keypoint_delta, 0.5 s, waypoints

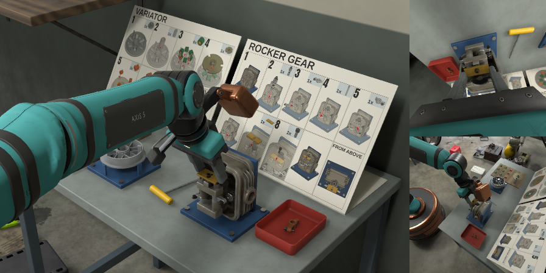R 13 619 954, 28 91 31, -74 0 67, 51. Camera 756, 0 49 87, 100 0 0

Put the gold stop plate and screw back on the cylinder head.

R500507500493500507508500494
